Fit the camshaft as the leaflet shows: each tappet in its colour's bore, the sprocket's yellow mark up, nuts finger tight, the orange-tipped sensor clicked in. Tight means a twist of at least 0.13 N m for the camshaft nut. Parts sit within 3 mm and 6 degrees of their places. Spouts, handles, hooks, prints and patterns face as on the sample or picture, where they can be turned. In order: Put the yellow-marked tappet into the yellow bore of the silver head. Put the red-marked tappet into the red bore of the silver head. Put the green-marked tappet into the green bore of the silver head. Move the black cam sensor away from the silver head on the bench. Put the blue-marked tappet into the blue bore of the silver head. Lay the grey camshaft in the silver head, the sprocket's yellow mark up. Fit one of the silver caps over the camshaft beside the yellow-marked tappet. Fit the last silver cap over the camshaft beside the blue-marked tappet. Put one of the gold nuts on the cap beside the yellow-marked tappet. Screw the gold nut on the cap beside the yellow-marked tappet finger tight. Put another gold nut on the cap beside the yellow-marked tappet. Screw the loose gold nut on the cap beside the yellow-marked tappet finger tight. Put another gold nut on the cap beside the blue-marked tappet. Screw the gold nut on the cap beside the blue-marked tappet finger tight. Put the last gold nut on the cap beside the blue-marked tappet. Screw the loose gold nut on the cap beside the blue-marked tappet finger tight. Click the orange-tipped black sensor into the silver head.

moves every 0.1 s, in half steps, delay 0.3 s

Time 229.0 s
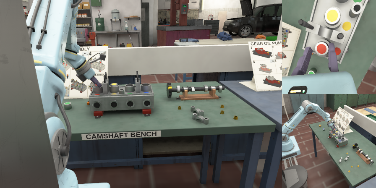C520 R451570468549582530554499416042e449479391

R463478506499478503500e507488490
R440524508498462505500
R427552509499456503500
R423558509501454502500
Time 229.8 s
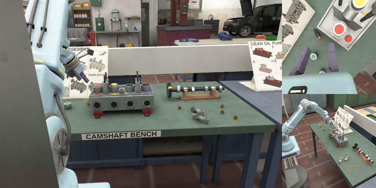C520 R435566470534583544579500439046e448476389

R442542507507466497500e477526517
R460530505505478498500e486520513
R481514502504488500500
hold
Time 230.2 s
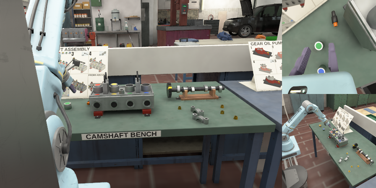C520 R418578473519581556595500468046e442482394

hold
hold
R504518509
R508536518
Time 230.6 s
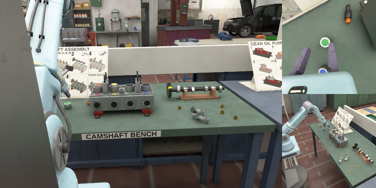C520 R413583473513579560598500479046e440484395

R508540518
R502532510
R499526503
R498524501
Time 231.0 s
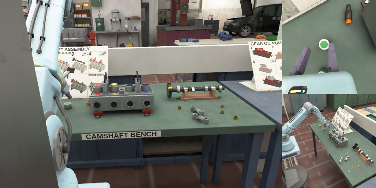C520 R414586475513579560598500479046e440487398

R498514501
hold
hold
hold
